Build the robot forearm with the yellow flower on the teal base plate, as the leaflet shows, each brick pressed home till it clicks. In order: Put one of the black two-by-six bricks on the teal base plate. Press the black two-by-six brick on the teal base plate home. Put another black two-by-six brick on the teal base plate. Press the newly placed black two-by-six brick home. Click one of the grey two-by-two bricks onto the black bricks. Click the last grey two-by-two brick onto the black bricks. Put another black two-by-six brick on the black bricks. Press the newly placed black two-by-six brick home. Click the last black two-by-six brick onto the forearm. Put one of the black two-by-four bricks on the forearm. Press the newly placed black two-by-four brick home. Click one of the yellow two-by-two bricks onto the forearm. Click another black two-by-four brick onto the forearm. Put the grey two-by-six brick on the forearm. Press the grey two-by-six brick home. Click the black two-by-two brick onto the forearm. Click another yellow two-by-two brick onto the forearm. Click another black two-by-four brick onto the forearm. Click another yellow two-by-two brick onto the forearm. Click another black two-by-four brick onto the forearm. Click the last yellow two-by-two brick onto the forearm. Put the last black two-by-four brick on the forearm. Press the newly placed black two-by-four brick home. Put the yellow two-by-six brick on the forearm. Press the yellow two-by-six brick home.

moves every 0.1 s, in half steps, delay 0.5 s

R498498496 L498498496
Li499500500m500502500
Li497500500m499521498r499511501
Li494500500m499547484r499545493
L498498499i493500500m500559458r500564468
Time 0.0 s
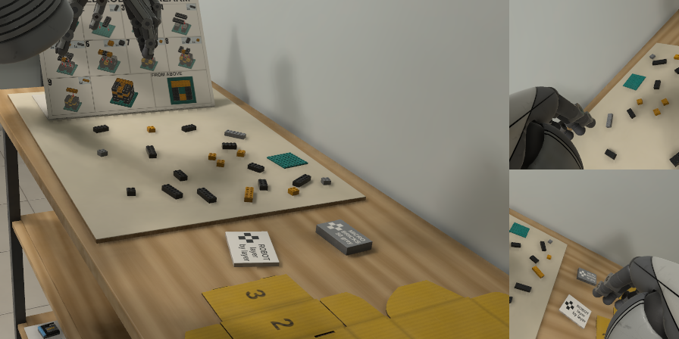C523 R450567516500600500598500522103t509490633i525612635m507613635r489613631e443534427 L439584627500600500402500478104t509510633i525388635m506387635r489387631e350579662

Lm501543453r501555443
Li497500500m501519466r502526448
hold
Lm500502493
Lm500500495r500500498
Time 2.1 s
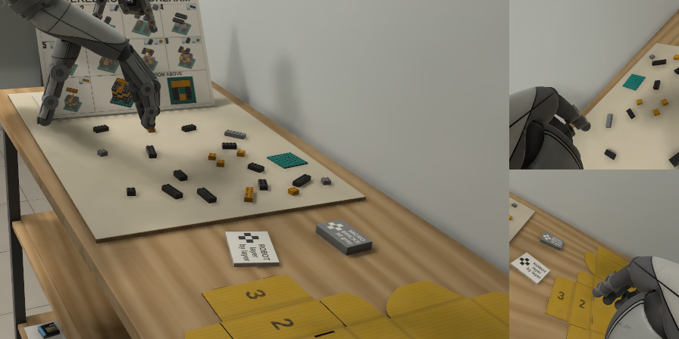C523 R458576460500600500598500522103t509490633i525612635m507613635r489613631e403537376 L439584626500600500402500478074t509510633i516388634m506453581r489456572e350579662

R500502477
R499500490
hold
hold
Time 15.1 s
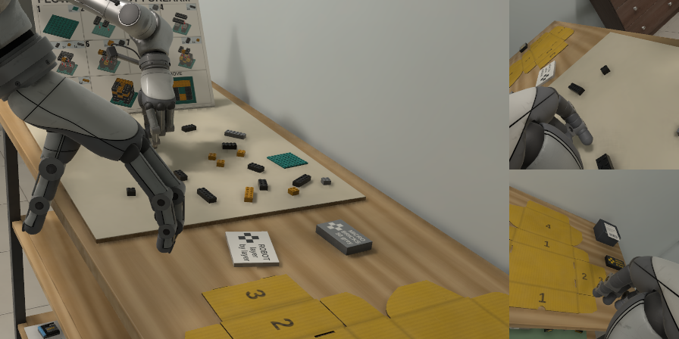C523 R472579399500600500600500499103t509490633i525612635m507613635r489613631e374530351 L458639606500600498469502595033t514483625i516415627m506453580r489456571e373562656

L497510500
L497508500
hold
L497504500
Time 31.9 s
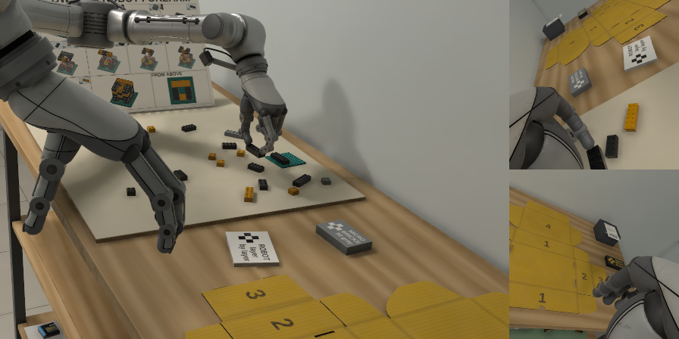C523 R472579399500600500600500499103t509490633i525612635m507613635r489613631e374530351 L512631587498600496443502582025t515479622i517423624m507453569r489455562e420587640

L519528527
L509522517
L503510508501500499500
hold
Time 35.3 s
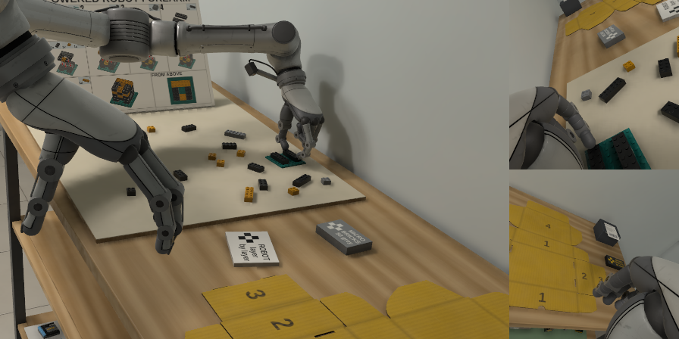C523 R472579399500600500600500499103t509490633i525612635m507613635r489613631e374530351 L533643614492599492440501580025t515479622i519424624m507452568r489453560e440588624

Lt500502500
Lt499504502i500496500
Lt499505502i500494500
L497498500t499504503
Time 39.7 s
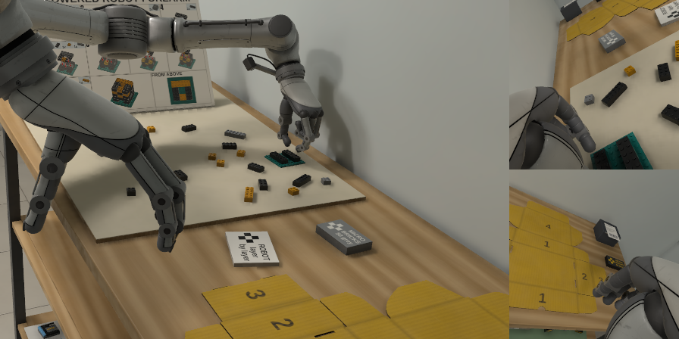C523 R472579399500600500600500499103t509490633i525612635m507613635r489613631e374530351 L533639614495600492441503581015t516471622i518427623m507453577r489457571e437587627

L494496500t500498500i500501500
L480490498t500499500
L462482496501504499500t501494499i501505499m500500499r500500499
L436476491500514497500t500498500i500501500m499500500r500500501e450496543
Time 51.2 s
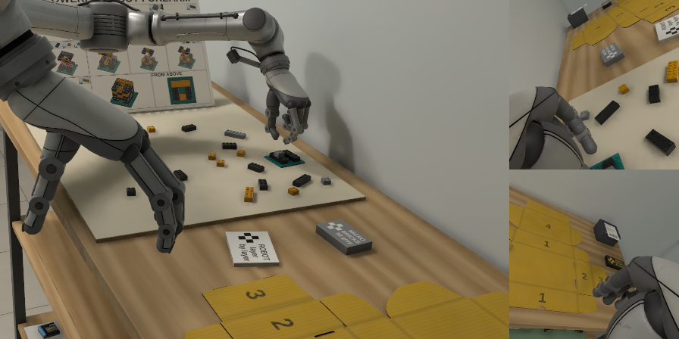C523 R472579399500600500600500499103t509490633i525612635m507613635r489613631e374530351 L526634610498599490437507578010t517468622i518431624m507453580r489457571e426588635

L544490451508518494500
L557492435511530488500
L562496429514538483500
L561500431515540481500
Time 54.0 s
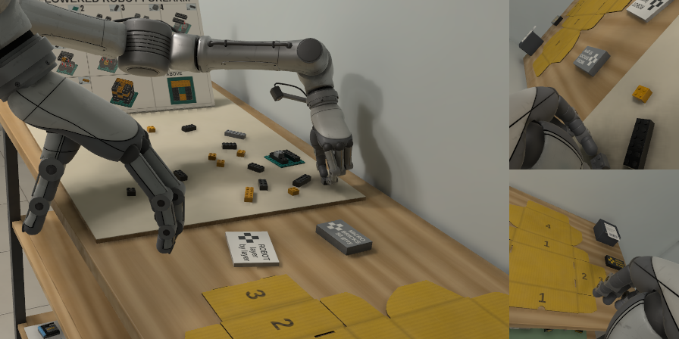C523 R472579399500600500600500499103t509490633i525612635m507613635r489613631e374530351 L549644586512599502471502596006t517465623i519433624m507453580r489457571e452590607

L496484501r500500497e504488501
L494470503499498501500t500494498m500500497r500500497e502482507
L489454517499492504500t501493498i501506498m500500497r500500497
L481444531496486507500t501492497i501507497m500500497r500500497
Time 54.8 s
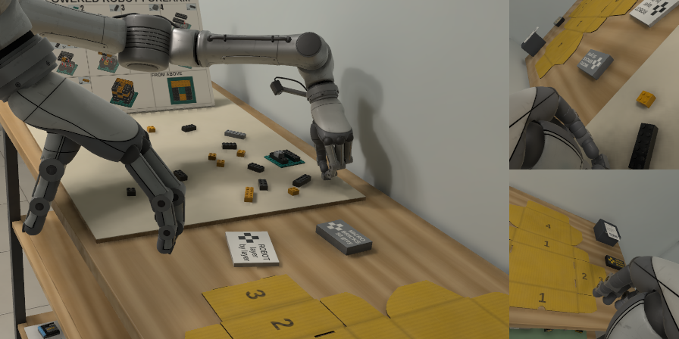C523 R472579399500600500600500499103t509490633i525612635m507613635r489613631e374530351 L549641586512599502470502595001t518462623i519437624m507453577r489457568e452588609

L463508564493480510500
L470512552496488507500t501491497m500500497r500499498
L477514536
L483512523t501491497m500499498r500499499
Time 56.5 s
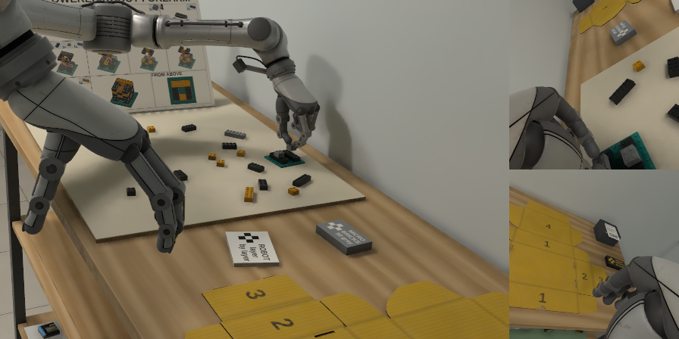C523 R472579399500600500600500499103t509490633i525612635m507613635r489613631e374530351 L532638615505600499433505574001t518461623i520436624m507452568r489454561e428588634

hold
L497500500
L497500500500498500500
L496500501
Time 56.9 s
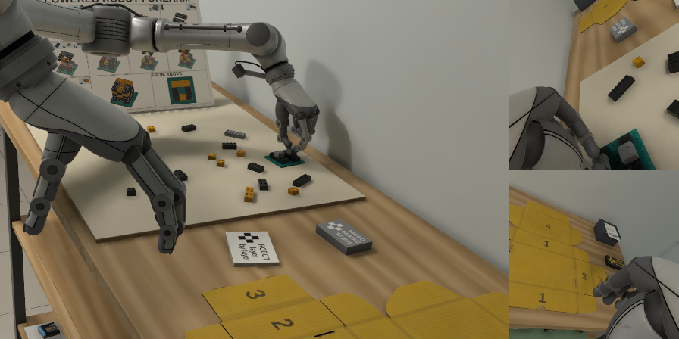C523 R472579399500600500600500499103t509490633i525612635m507613635r489613631e374530351 L533640615506600498433505574001t518461623i520436624m507452568r489454561e428589634

hold
L497500500
hold
L497502500t502489495i501511494r500499500
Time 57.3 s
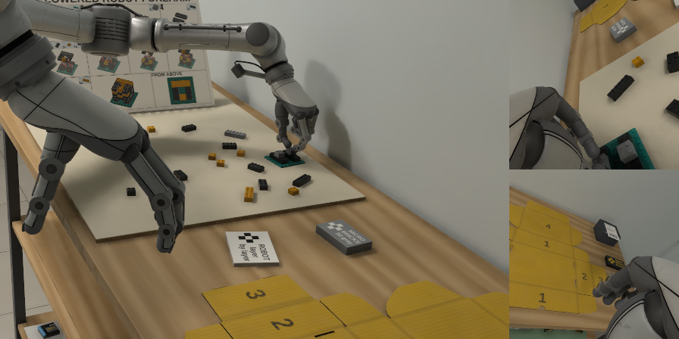C523 R472579399500600500600500499103t509490633i525612635m507613635r489613631e374530351 L533640615506600498433505574001t518461623i520436624m507452568r489454561e428589634

L497508500t503481492i503519490m500500501r500500501
L497516500t504474487i505525484
L497522500504500496500t504474487m501500500r499500500
L496526499508500494500t504474487m500500499r500499499
L499528501499500504500t503473488
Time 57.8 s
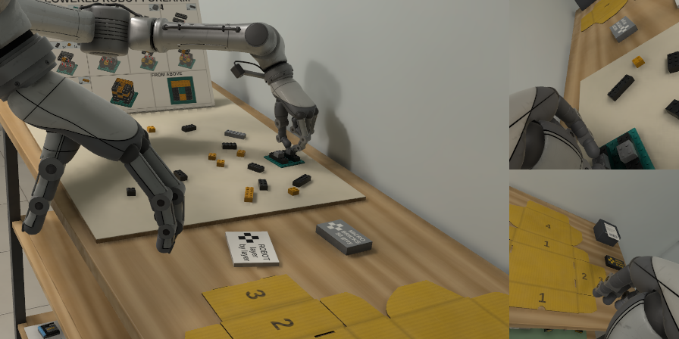C523 R472579399500600500600500499103t509490633i525612635m507613635r489613631e374530351 L532640615506600498432505574001t518461623i520436624m507452568r489454561e427589634

L500526503488500516500t503473488
L500524503496500507500t503473489
L497524500508500494500t503473489
L496516501506500494500t503473489i505525485
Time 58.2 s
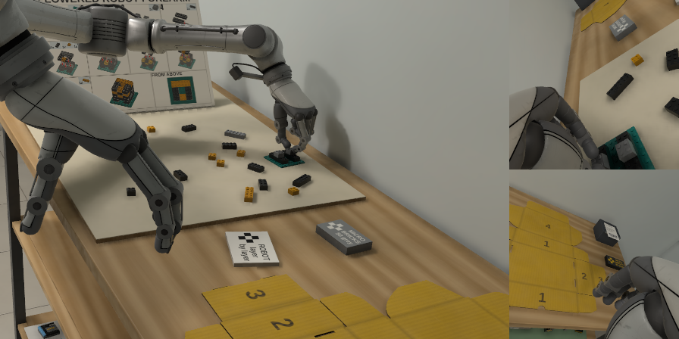C523 R472579399500600500600500499103t509490633i525612635m507613635r489613631e374530351 L532641615509600500433506574002t518462622i519436624m507452569r489454561e427590634

L497510503497500503500t503473489
L499504501t503473488
L499498501500498503500t502480492i504520489
L497498500t501493498i501507497
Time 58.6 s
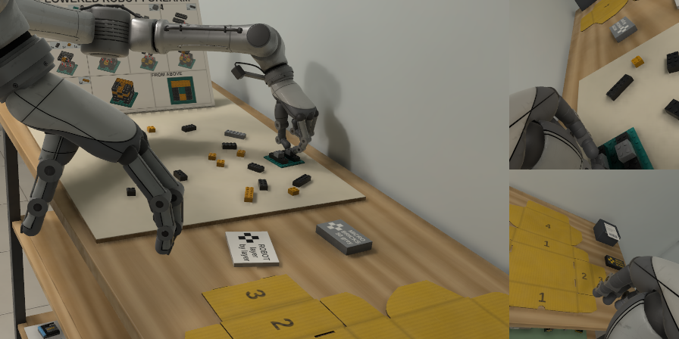C523 R472579399500600500600500499103t509490633i525612635m507613635r489613631e375530351 L532641615506600499432505574002t518462621i519437624m507452568r489453561e429590633

L497498500500498500500t500501500i500500499
Li500499500
Lt500502500
Lt500502500i500498500
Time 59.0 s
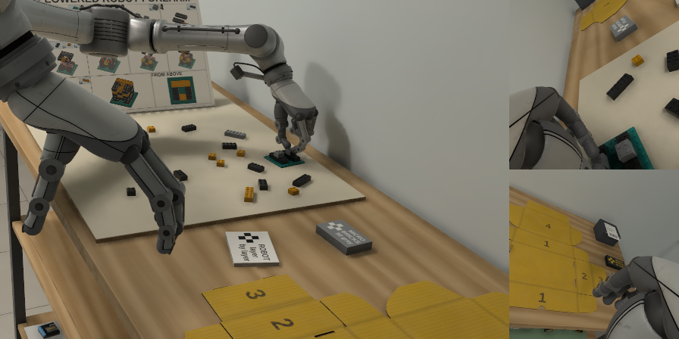C523 R472579399500600500600500499103t509490633i525612635m507613635r489613631e374530351 L532641615506600499432505573001t518461622i519436624m507452568r489453561e427590634

Lt500504500i500496500
Li500495500
Lm500501503r500501503
Lt500502500m500501506r500503506
L497496500m500500506r500503507
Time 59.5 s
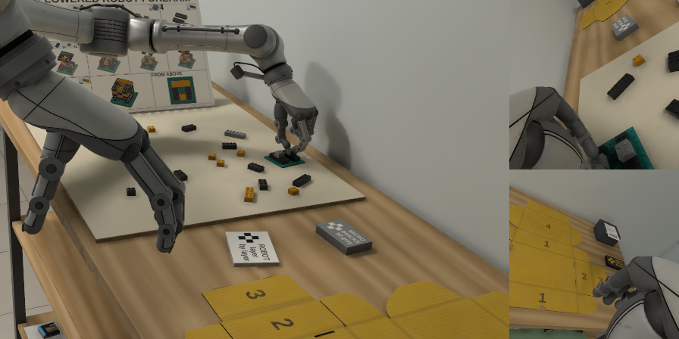C523 R472579399500600500600500499103t509490633i525612635m507613635r489613631e374530351 L532641615505600499431505572003t518462622i519436624m507452568r489453561e427590634

L497488500m500500507r500502507
L500476500m500500506
L500466500i499501500m500501505r500500503
L497464500
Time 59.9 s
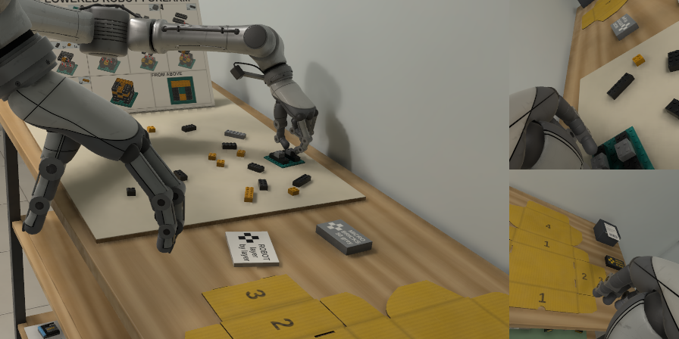C523 R472579399500600500600500499103t509490633i525612635m507613635r489613631e374530351 L532641615505600499431505572008t517466622i519431624m507452568r489453561e427590634

L497476500r500500501
Lm500500501
hold
hold
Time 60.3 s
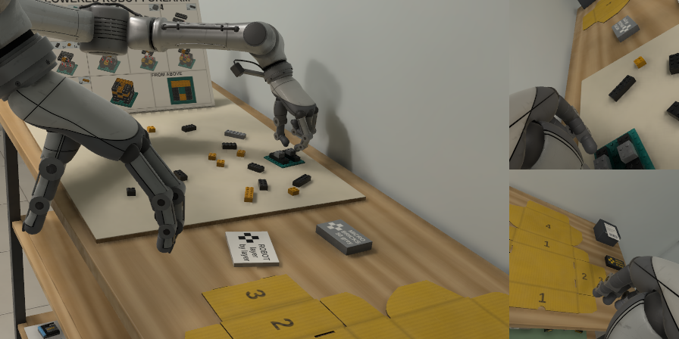C523 R472579399500600500600500499103t509490633i525612635m507613635r489613631e374530351 L532640615506600499431505572010t517467622i519430624m507452576r489457569e427589635

L501494482t500502500i500499499
L502490460500498500500t500503500i500498499
L506490436499488501500
L510492421500478503500
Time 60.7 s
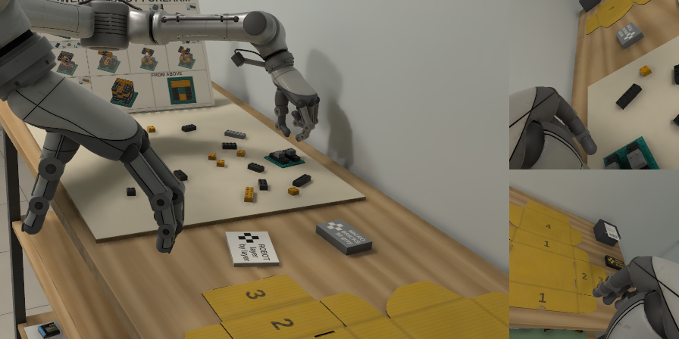C523 R472579399500600500600500499103t509490633i525612635m507613635r489613631e374530351 L532634615506600499431505572009t517467622i518431624m507453580r489456571e427587635

L511498411500472503500
L511502411499472504500e519512480
L508512425497478503500
L506520445499486501500
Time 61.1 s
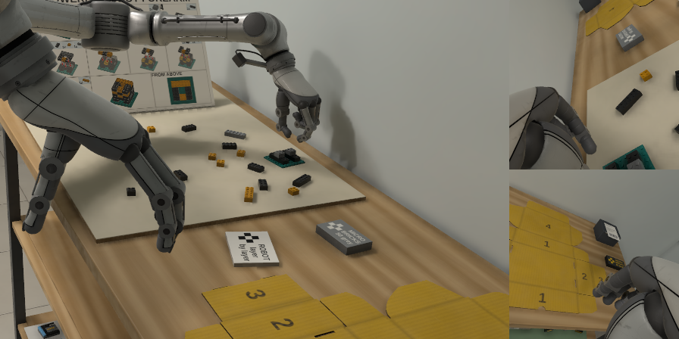C523 R472579399500600500600500499103t509490633i525612635m507613635r489613631e374530351 L533633611505600499431505572011t517468622i518430623m507453580r489456571e427587635

L502524466500492500500
L498522484
L497514494
hold
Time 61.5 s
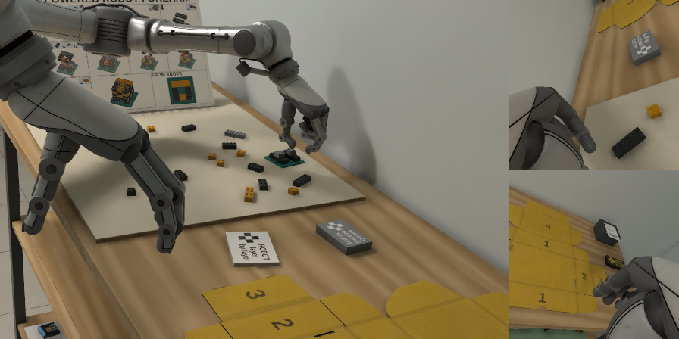C523 R472579399500600500600500499103t509490633i525612635m507613635r489613631e374530351 L535633593502600499419502558013t516470622i518429623m507453580r489456571e430589632

hold
hold
L499510501
L499522501
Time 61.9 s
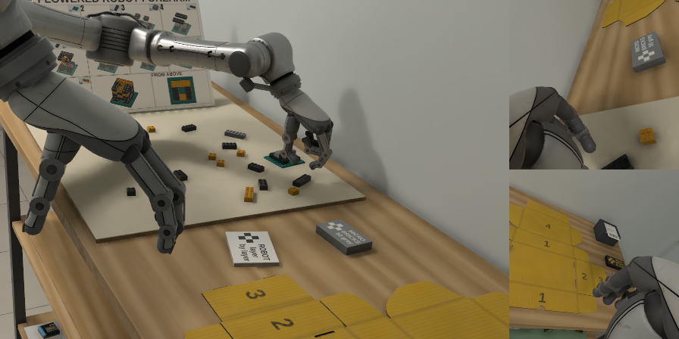C523 R472579399500600500600500499103t509490633i525612635m507613635r489613631e374530351 L537638585502600499414502552013t516470622i518429623m507453580r489456571e432593629

L497524500
L497518500
L497510500
L499504501
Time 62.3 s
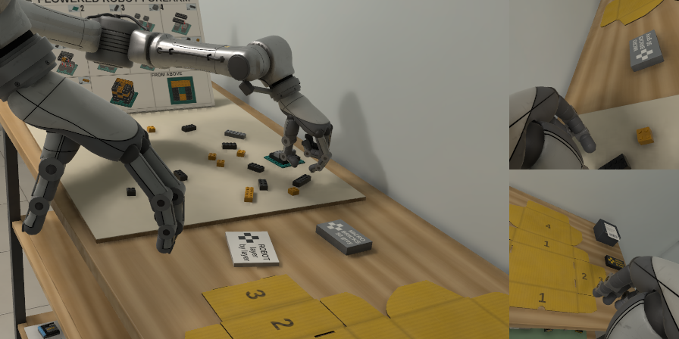C523 R472579399500600500600500499103t509490633i525612635m507613635r489613631e374530351 L537639584502600499415502552013t516470622i518429623m507453580r489456571e432593629

hold
L497500500
Lt500498500i500501500
Lt501495500i501504500
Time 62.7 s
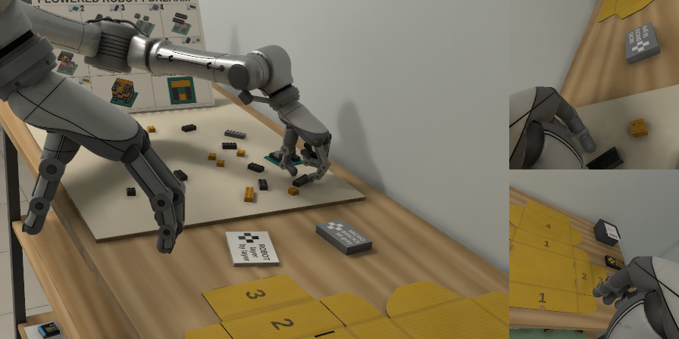C523 R472579399500600500600500499103t509490633i525612635m507613635r489613631e374530351 L537644584502600499415502552013t516470622i518429623m507453580r489456571e432596628

hold
Lt501495500i500504500
Lt501495500i500504500
Lt501495500i500504500
Lt501495500i501504500
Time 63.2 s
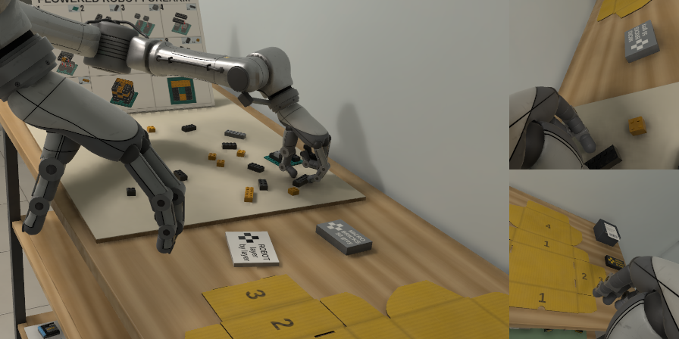C523 R472579399500600500600500499103t509490633i525612635m507613635r489613631e374530351 L537644584502600499415502552012t516469622i518429623m507453580r489456571e431596628

Lt500498500i500505500
Lt500498499i500502499
Lt500495498i500504498m500500498r500500498
L499498501m500500496r500500497
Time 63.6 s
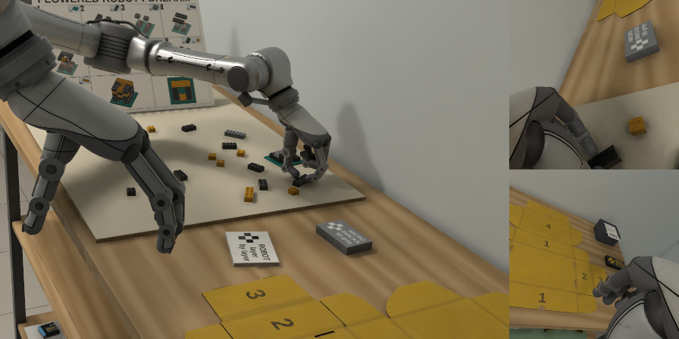C523 R472579399500600500600500499103t509490633i525612635m507613635r489613631e374530351 L536644584502600499415502552004t517464622i518433623m507453580r489456571e431596628

L499486501t501494498i501505498r500500497
L497470503t501493498i501506498m500500496r500500497
L493452516499508501500t501492497i501507497m500500497r500500497
L488444536497516503500t501492497m500500497r500500497
L479458565494524503500t501491497i502509496m500500497r500500497
L471478588493532504500
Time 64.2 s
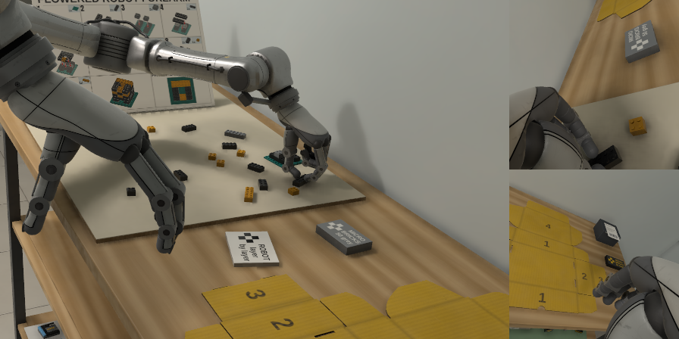C523 R472579399500600500600500499103t509490633i525612635m507613635r489613631e374530351 L537644585502600499415502552001t518461622i519436624m507453577r489456569e432596628

L468492594494532506500t501491497m500500497r500499497
L472500587496528504500
L476508571497520503500t501491497m500499497r500499498
L480512556497514503500
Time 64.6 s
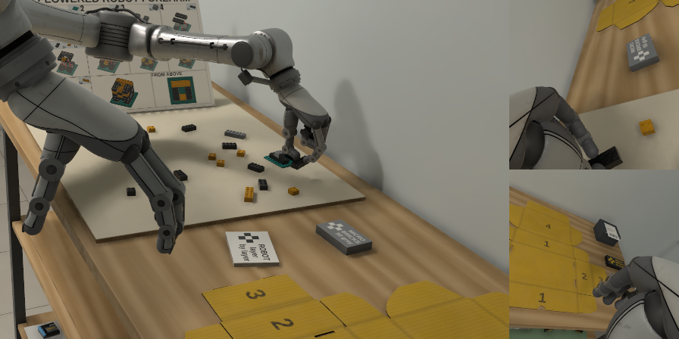C523 R472579399500600500600500499103t509490633i525612635m507613635r489613631e374530351 L535634590501600498419502559000t518461622i518435624m507453574r489456565e431591631

L485514538t501491497m500499498r500499499
L489512526
hold
L496500504t501492497m500499499r500499499
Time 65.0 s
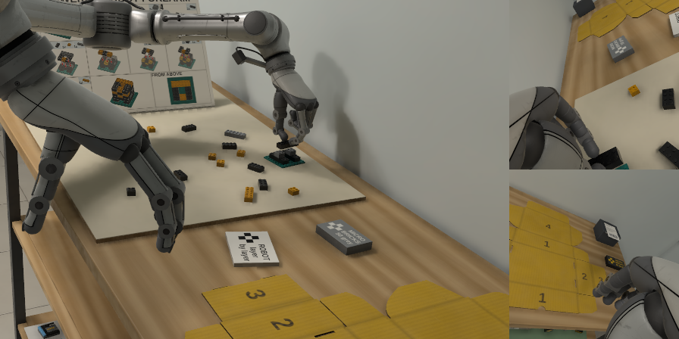C523 R472579399500600500600500499103t509490633i525612635m507613635r489613631e374530351 L529633609497600494434503575000t518461623i519436624m507453570r489455562e428586634

hold
L499498499
hold
hold
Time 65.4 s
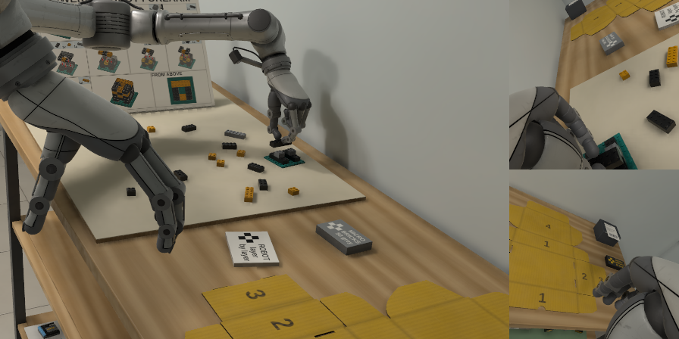C523 R472579399500600500600500499103t509490633i525612635m507613635r489613631e374530351 L526637616496600493437503578001t518461623i519436624m507452568r489454561e428586635

L497500500500492500500
L499504501497486500500
L499510501496490499500
L499516499499496499500
L499516499
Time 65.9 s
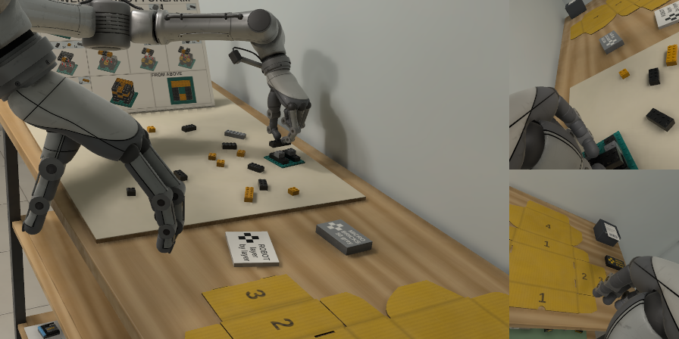C523 R472579399500600500600500499103t509490633i525612635m507613635r489613631e374530351 L526637616496600494437502577001t518461623i519436624m507451567r489454560e428586635

L499510499
L499504499
L500500497
hold
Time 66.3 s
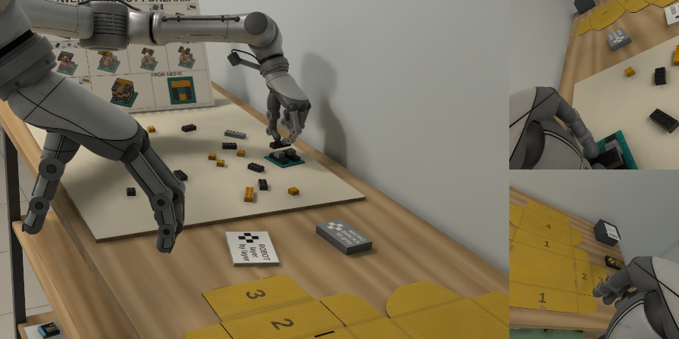C523 R472579399500600500600500499103t509490633i525612635m507613635r489613631e374530351 L526638616496600492432504573001t518461623i519436624m507451567r489454560e426587636

hold
hold
L499506499t502485494i502514493m500501502r500500501
L499510499t504477489i504522487
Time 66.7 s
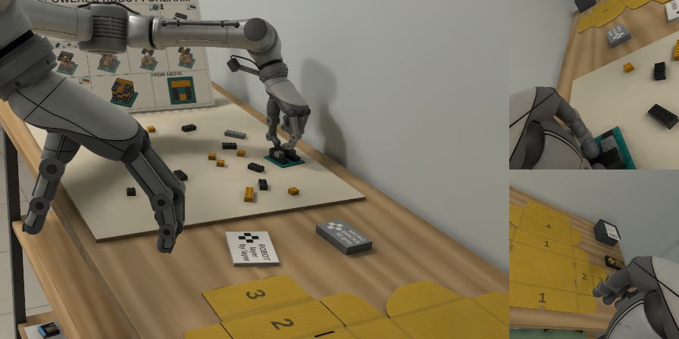C523 R472579399500600500600500499103t509490633i525612635m507613635r489613631e374530351 L526640616497600492432504573001t518461623i519436624m507451567r489454560e426589635

L497516500t504474487i505524485m500500501
L497520500t504473487i505525485
Lt504473487r500500499
Lt503473487m500500499
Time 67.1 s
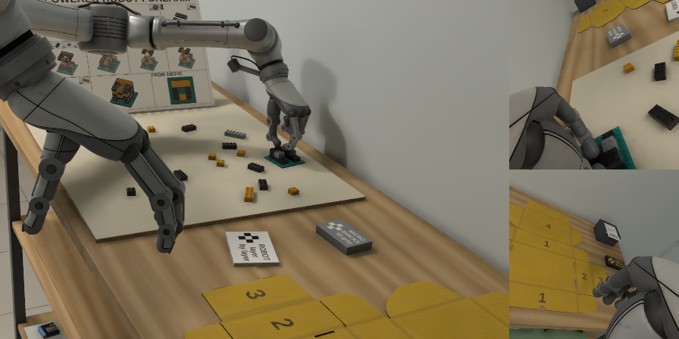C523 R472579399500600500600500499103t509490633i525612635m507613635r489613631e374530351 L527641616497600492432504573001t518461623i519436624m507451567r489454560e426589635

L499514501t503473487
L499510501t503473488
L497506500499498501500t503473488
L497502500499496501500t502479492i504519490
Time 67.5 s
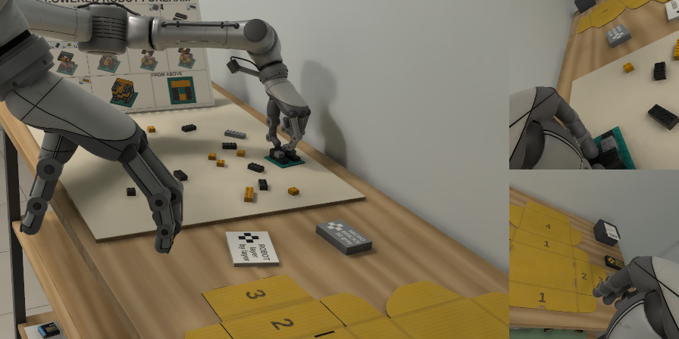C523 R472579399500600500600500499103t509490633i525612635m507613635r489613631e374530351 L527641616498600492432504573002t518461622i519436624m507451569r489454561e426589635

Lt500493498i501507497
L497502500t500501500i500500499
Li500499500
Lt500502500
Lt500502500i500498500
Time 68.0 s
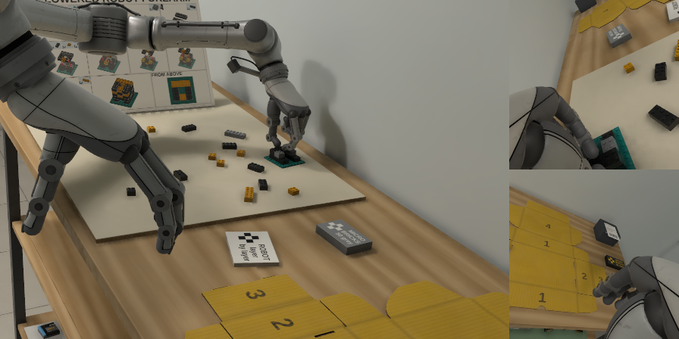C523 R472579399500600500600500499103t509490633i525612635m507613635r489613631e374530351 L527641615497600491431504572002t518462622i519436624m507451568r489454560e426589635

Lt499504500i499496500
Lt499504500i499495500
hold
Li500499500m500500501r500500501
L497496500
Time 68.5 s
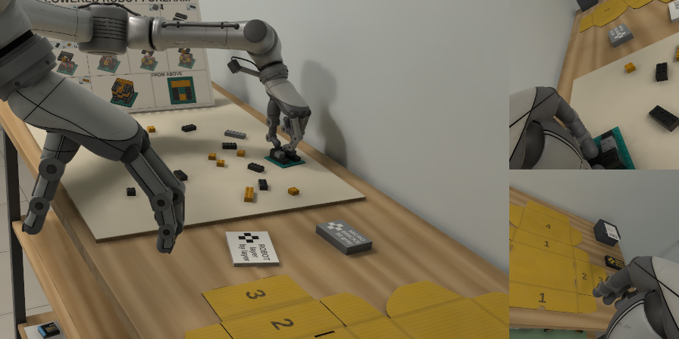C523 R472579399500600500600500499103t509490633i525612635m507613635r489613631e374530351 L527641615497600491430504572003t518462622i519436624m507451568r489454560e426589635

L497490500m500501502r500501502e503492500
L499484501m500501506r500502505e504486501
L499484501m500500506r500501506
L499488499500502500500t500498500i500502500m500501510r500502509
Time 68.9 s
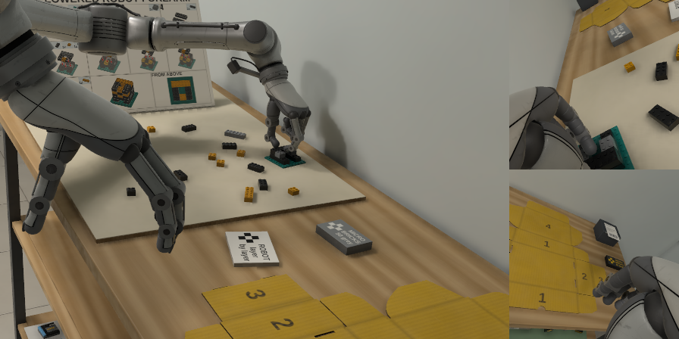C523 R472579399500600500600500499103t509490633i525612635m507613635r489613631e374530351 L527641615497600491430504572010t517467622i518431624m507451568r489454560e426589635

L497492497500510500500t501495500i501505500
L499496496500518500500
L499498499500514500500t501495500i501505500
Lt501495500i500505500
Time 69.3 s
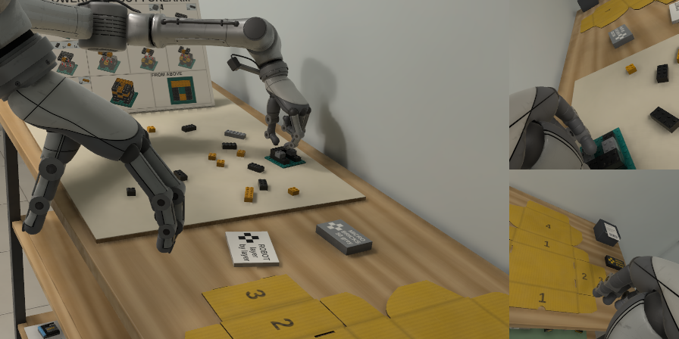C523 R472579399500600500600500499103t509490633i525612635m507613635r489613631e374530351 L527639616497600491430504572009t517467622i518431624m507453572r489455564e426588636

L497498500t501495500i500505500
L497500500t501495500i500505500
L497504500t501495500i501505500
L499508499500500503500t500499500i500503500
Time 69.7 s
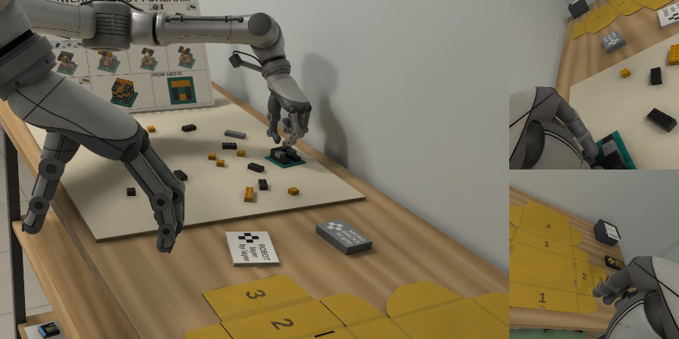C523 R472579399500600500600500499103t509490633i525612635m507613635r489613631e374530351 L527638615496600492436504576003t517464622i519435624m507454580r489457571e428587635

L499514499500500506500t501493498i501507497m500500499r500500499
L500520500502500507500t502484493i503515491m500500497r500500497
L499526501502500510500t503476488i505521486m500500496
L499532501503500508500t503475487i505522485r500500497
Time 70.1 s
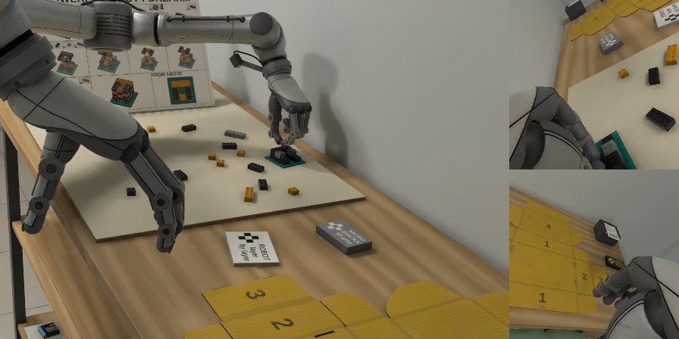C523 R472579399500600500600500499103t509490633i525612635m507613635r489613631e374530351 L527639615496600492437504578000t518457622i519441624m507453580r489457571e429587634

L497534500510500498500t503475488m500500497r500500497
L496528499512500487500t503476489i505521487m500500497r500500497
L493528502500500483500t502476490i504520488m500500497r500500497
L493528504487500485500t502476490m500500497r500499497
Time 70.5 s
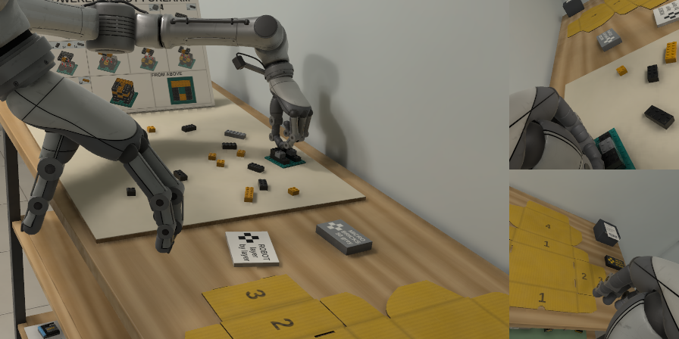C523 R472579399500600500600500499103t509490633i525612635m507613635r489613631e374530351 L527640615492599492437501578000t519455621i520444622m507453578r489457570e431587632

L496530504482502499500t499502503i499499503m499500506r500500506
L499528504485502513500t500501503
L497520500499502513500
L497510497511500505500t499505502i499493502
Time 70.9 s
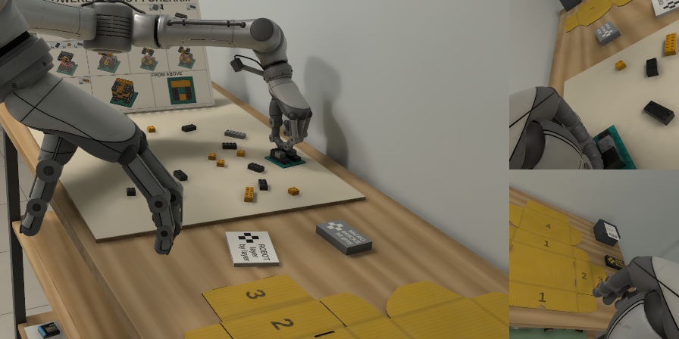C523 R472579399500600500600500499103t509490633i525612635m507613635r489613631e375530351 L527641615495600497437499578000t519455620i520445621m507453575r489457566e430588633

L496498499t498509502i498490502
L496486501t498511501i498486502
L496476501t498513501i498483502
L496470499i499491500
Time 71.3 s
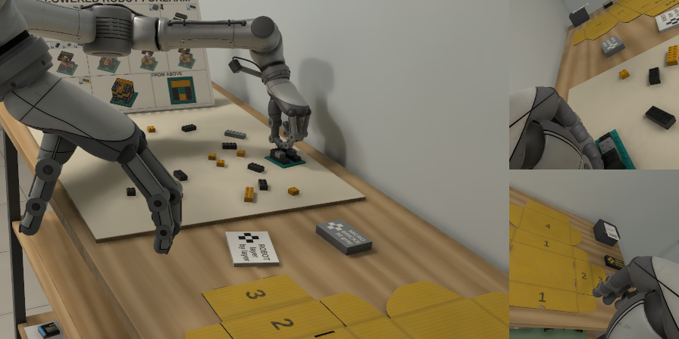C523 R472579399500600500600500499103t509490633i525612635m507613635r489613631e375530351 L527641615496599486438509578000t519455620i520445622m507454579r489457571e430589632

L496472499t499504500i499497500
L497476500i500502500
hold
hold
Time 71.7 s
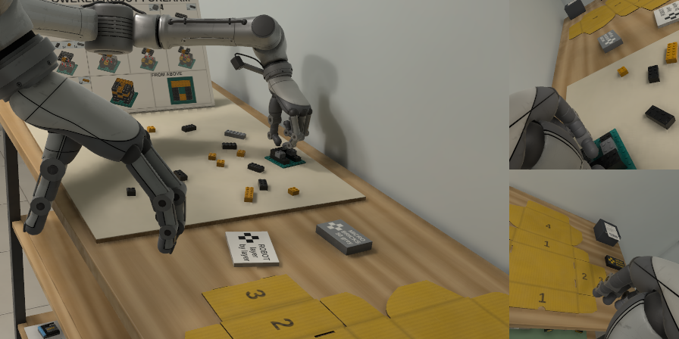C523 R472579399500600500600500499103t509490633i525612635m507613635r489613631e374530351 L527639615495600491437504578005t517464622i518433624m507453580r489457572e429588633

L499498499
hold
hold
hold
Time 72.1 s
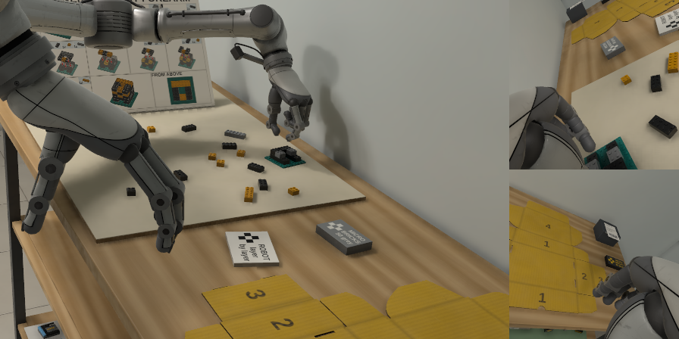C523 R472579399500600500600500499103t509490633i525612635m507613635r489613631e374530351 L527634615495600491437504578014t516470622i518428624m506453580r489457572e429585634

L486494486t499504500i499497499
L470488471501500499500t499507500i499493499e471494522
L451484453t499510500i499490500e454490533
L434484436501498499500t498511503i499489503
L419490420501498499500
L412494410503498497500
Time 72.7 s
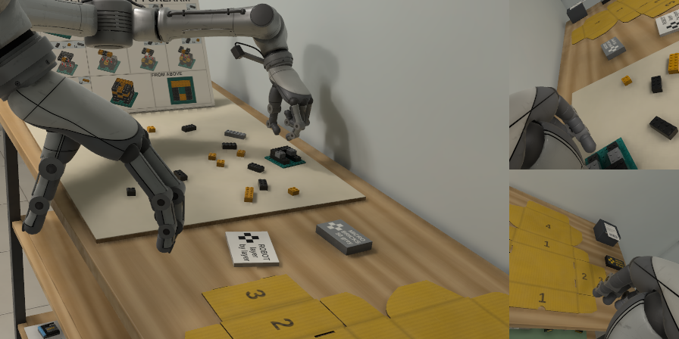C523 R472579399500600500600500499103t509490633i525612635m507613635r489613631e374530351 L527634615495600491437504578013t516470622i518428624m506453580r489457572e429585634

L408498403503496497500
L408500403503496497500
L409500404501498496500
L409500407500498497500
